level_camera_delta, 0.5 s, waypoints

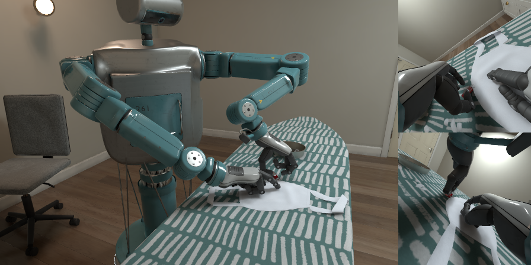R 142 393 636, 42 89 20, 91 -41 -10, 0, tips 32 78 95, 29 110 121, 6 40 64. L 217 368 709, 0 100 0, -100 0 5, 12, tips 17 -27 106, 18 -65 107, 7 -43 74. Camera 378, -1 30 95, 100 4 0

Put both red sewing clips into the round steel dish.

R500510500500500500500t501501500i500500500m500500500 L500509500500500500499t501500500i500500500m500500500
